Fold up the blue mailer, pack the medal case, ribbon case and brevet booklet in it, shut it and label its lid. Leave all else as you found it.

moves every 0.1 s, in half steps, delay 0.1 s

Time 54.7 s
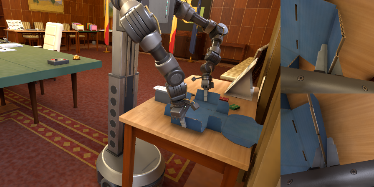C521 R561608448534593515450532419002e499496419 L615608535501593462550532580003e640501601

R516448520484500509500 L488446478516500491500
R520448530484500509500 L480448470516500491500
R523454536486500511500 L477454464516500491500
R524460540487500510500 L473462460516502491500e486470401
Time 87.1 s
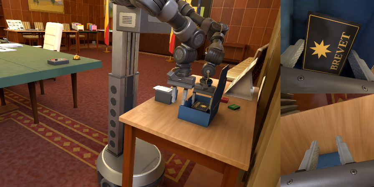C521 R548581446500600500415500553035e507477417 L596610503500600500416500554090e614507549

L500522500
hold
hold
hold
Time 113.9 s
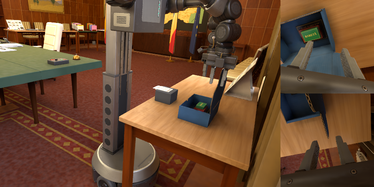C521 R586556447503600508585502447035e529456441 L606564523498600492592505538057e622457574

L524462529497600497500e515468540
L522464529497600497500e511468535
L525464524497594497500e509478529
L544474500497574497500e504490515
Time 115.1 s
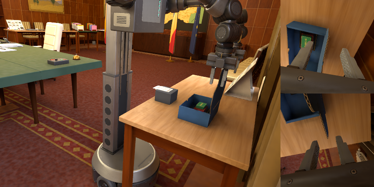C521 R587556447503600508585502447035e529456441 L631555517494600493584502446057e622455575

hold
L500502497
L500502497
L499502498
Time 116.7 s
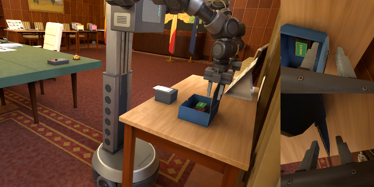C521 R587572449503600508585502447035e532469443 L630572516494600493584502446036e621469572

hold
hold
hold
R499500498 L500500500
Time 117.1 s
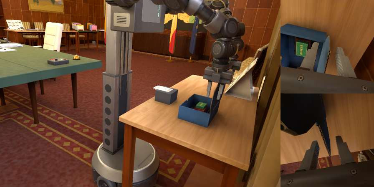C521 R587572449503600508585502447035e532469443 L630572516494600493584501446036e621469573

hold
hold
hold
hold
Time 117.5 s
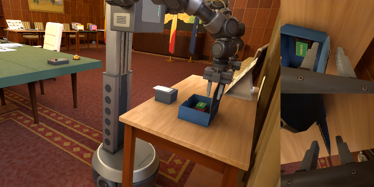C521 R587572449503600508585502447035e532469443 L630572517494600493584501446036e621469573

R502500499500500500465 L500500500500500500465
hold
hold
hold
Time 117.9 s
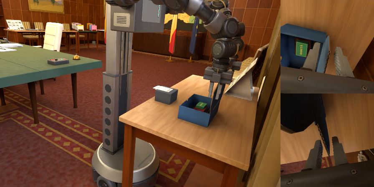C521 R587572449503600508585502447007e532469443 L630572517494600493584501446016e621469573

hold
hold
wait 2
R498500501500506500500 L498500501500496500500
R491500508500528500500 L490500503502474499500
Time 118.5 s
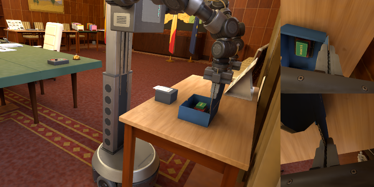C521 R587572449503600508585502447002e532469443 L630572517494600493585502447002e621469573

R483500517500552500500 L478500508502448499500
R480500522500568500500 L471500509502430499500
R481500527500574500500 L467500507501426502500
R485500528500574500500 L467500501501426502500
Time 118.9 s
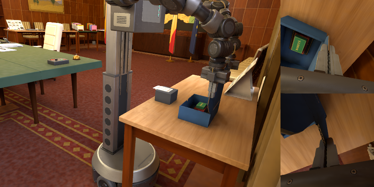C521 R584572451506600506562501422002e527471439 L626572518497600492597501477002e623471577

R489500530501574502500 L467500498501426502500
R491500533501574502500 L466500494501424502500
R494500534500574500500 L467500491501426502500
R497500534500574500500 L469500487501426502500
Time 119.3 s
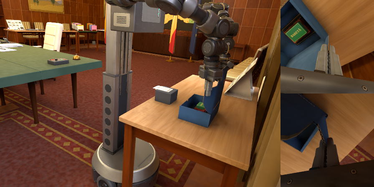C521 R582572456508600502518501402002e525474438 L621572518501600492597501526002e623475577

R500500534500574500500 L470500486500426500500
R504500533499574498500 L472500485500426500500
R505502535499572496500 L472502482497428497500
R503506534497566490500 L472506485494434492500
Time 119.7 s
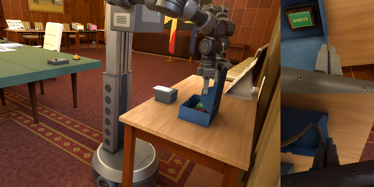C521 R582572462508600498476500403002e526477439 L616572516505600493577500563002e622478575

R497510531494556484500 L470510489490442488500
R485518528487534475500e488522495 L469518503482464478500
R474524525479514465500 L467524514477486467500
R467532523475500461500 L467532523475502461500
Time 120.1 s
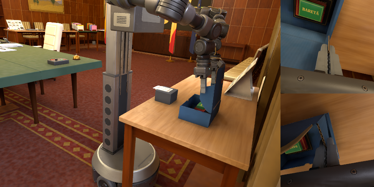C521 R581574468519597487441501419002e525483440 L610574514520597488548501588002e619484573

R467536520474496459500 L470534523475504458500
R470538517473496458500 L471538522474504456500
R472538516474496462500 L473538517477504460500e462554467
R479526509482498476500 L482524510485504473500
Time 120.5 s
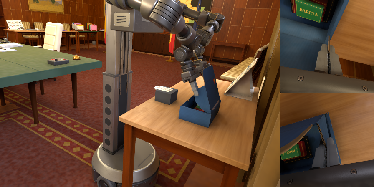C521 R576579471542586473443502418002e522491439 L605579518543587473550502587002e617490572

R490512503494498490500 L490510503
L498502501499500498500
hold
R501502502500500500500
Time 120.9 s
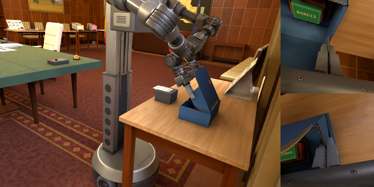C521 R573582472552579467444502417002e519496439 L602583519552579467551502586002e613495568

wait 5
L501498502
hold
hold
hold
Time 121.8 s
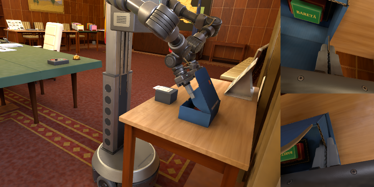C521 R573582472552579467444502417002e519496440 L603583519552579467551502586002e613495568

R500500500
L500498500
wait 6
R500500500500500500540
R498500501500498500500
R493494504
R484482508500498500500
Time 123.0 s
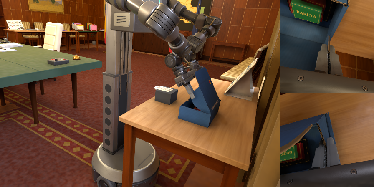C521 R573582472552579467445502416018e519496439 L603582519552579467551502586002e613495568

R467456517504500502500e510488502
R454438520511502501500e509468492
R451446507529504504500e442462446
R456468487548508504500e363472411
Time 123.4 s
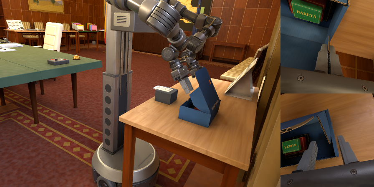C521 R565573476551582474445508417042e517492436 L603582519552579468551502586002e613495568

R459484469565510506500
R460486461581510503500
R467484460592510504500
R479480465598512502500
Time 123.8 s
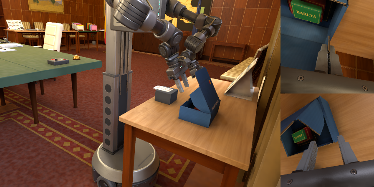C521 R558571470547588505438537430042e491489423 L603582519552579468551502586002e613495568

R492474475602512504500
R507472486602512504500
R520470493600512505500
R529470497599512506500
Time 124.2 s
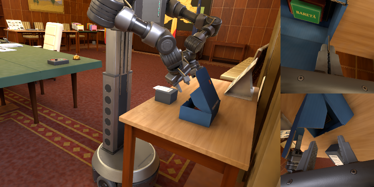C521 R558566466547565560432570478042e469491420 L603582519552579468551502586002e613495568

R533468499596512506500
R533466502595512504500
R534468506588512505500
R531474513573510504500
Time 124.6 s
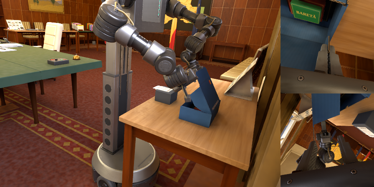C521 R564560466551522583429565527042e473504425 L603582519552579468551502586002e613495568

R533480524554506502500
R535488539533504502500
R537492550516502500500
R539496556
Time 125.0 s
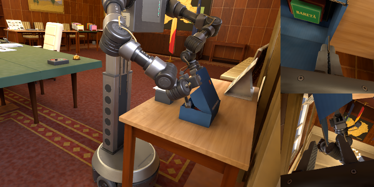C521 R571558472554500584429555545042e477515432 L603582519552579468551502586002e613495568

R531498550
R520500530
hold
hold
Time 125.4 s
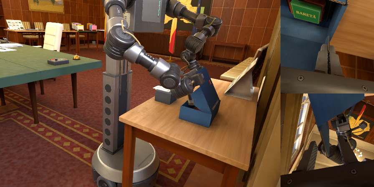C521 R575557478554500584429555545042e480517434 L603583519552579468551502586002e613495568

R498500501
R498500501500500500460 L500500500499500498534
R500500503500500500460
R500500500500500500460 L498498501499502498500
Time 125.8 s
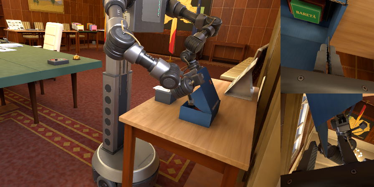C521 R575557478554500584430555545034e480517434 L603583519552579468551501586019e613495568

R500502500500500500466 L498498501
R498502501 L498498501500502500500
L488482507e497478481
L476460518500502500500e486450455
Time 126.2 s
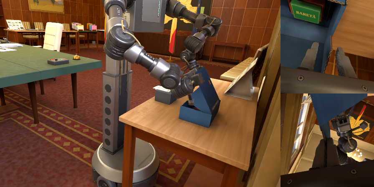C521 R575557478554500584430555545002e480517433 L602582520552579467552502585036e613494567

L475444539e481424443
L486442561e482408444
L521458579e501406476
L559478581e534428532
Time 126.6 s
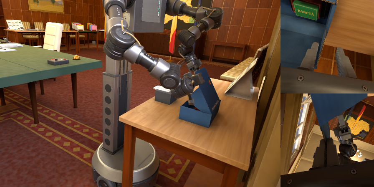C521 R575557478554500584430555545002e480517433 L599572529552578466553502585036e610479558

L593496540503498500500e576464598
R500502503500500500500 L607504481e590510639
R488514510494500490500 L599514428499504511500e571530641
R470532520485500476500 L575528399495510522500e545534603
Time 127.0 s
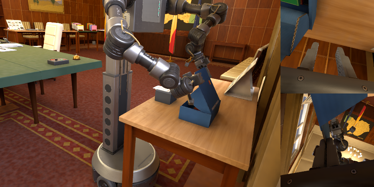C521 R574558479554500584431557544002e479517433 L617572529550580467552502585036e624477579

R455550530475500458500 L545538379491516533500e517526548
R449560529465500443500 L524546366489520543500e497530505
R456560526458500434500 L516552359487522547500e481540474
R469550518455500431500 L511554360487522547500
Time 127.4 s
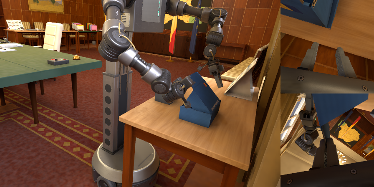C521 R567566484554500584450580532002e475520434 L624579509530587460558517580036e626481584

R482538510455500431500 L492554369490518537500
R491530505455500431500 L464550379493512526500
R497524500455500428500 L434552386496506514500
R500522500457500429500 L419550393
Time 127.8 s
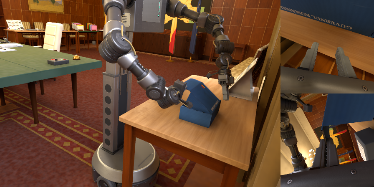C521 R563574486554500584492599505002e476521436 L622590485505588454560534572036e617491572

R503520497455500431500 L422548419498500501500
R506520498455500431500 L440542446
R509520495454500429500 L459536472
R512520498455500431500 L469532484
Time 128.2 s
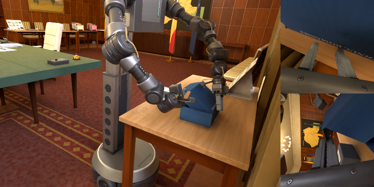C521 R564578485553500585541587474002e480523438 L608599471504588453560536572036e598503555

R512516495460500437500 L479522494
R512514495463500443500
R510510494465498449500
R512510495469500453500 L496502501
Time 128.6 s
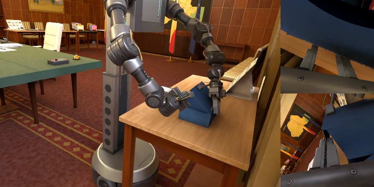C521 R566581484554499584570556456002e484525440 L606602470504588453560536572037e595505554

R504502499492498491500
R495490507521498535500
R489480509542498569500
R486478512550500578500
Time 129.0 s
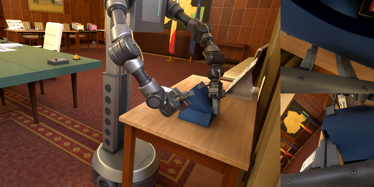C521 R566580484554500584563567460002e483524439 L606602470504588453560536572037e595505554

R488478510551500580500
R491478508550500578500
R494484505536500556500
R498492501519500529500
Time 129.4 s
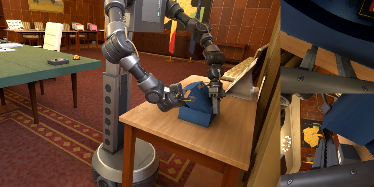C521 R564576486554500584523596486002e478522437 L606602470504588453560536572037e595505554

hold
hold
R500500500500500500500
hold
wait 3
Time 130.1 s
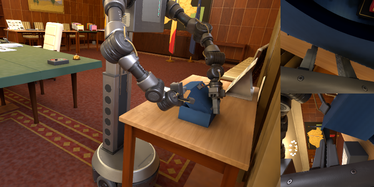C521 R563575486554500584520597488002e478522436 L606602470504588453560536572037e595505554

hold
hold
hold
hold
R500500500500500500531
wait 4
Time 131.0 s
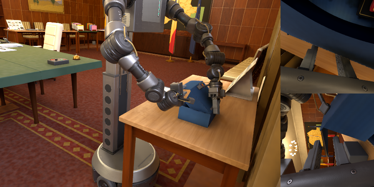C521 R563575486554500584520597488032e478522436 L606602470504588453560536572036e595505554

hold
R491498486503500503500
R477494457505500509500
R470482442512500521500
R477458457525498539500
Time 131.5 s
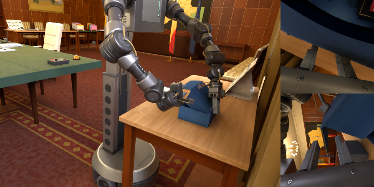C521 R561575481554500584516598490033e475520435 L605602470504588453560536572036e595505554

R486438483535498554500
R496426501540500563500
R505436519535500554500
R523462546523500533500
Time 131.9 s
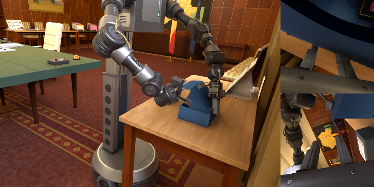C521 R559563477554500584481597512033e468514430 L605602470504588453560536572036e595505554

R538486570
R549500584503500503500
R542510572
R520528546
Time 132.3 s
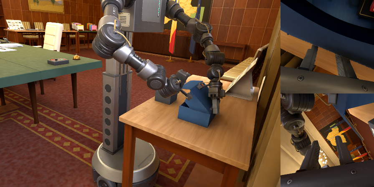C521 R566560490553500585471594519033e473519434 L605602470504588453560536572036e595505554

R501544517
R495552504
R500550497
R509548492
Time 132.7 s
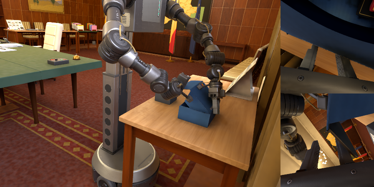C521 R567568494554499584472594519033e476523437 L605602470504588453560536572036e595505554

R518546487
R527540483
R526540484
R515542490
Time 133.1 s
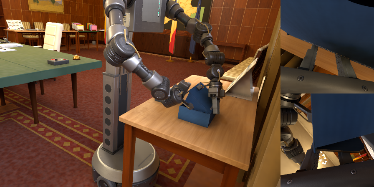C521 R569576492554500584471594519033e481526440 L605602470504588453560536572036e595505554

R503546500
R495548504
R495542504502502514500
R497526503506504542500
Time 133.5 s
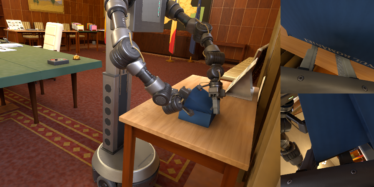C521 R570585492553499585471594519033e486530446 L606602470505588453560536572036e595505554

R500510500508506566500
R499506498506510579500
R494514502501512580500
R489528506492514577500
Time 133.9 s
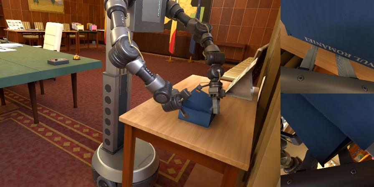C521 R570588492553518583436573525033e482526441 L606602470504588453560536572036e595505554

R489538506484514562500
R493542504481508542500
R494540502484504521500
R498532501
